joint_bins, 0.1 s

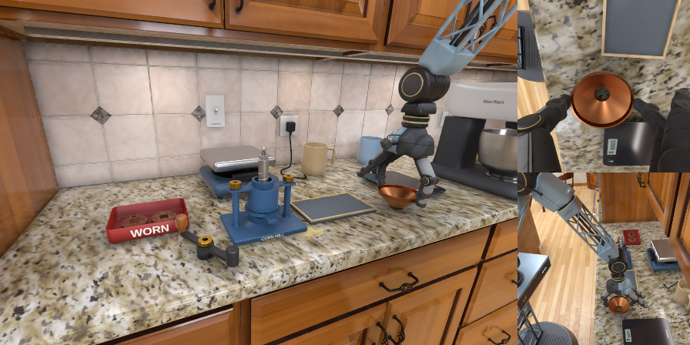R joints 4 27 11 120 -10 32 2, 617 54 970, 3 0 -100, 98 21 3, 105, tips 0 -68 176, 30 120 161, 0 61 178, -30 123 158. Torso joints 544. Camera 24 553 1234, 94 -15 -31, -16 -99 2

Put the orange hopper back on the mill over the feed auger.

128 128 128 128 128 128 128 147 128 130 128 128 125 130 128 128 128 128 126 129 128
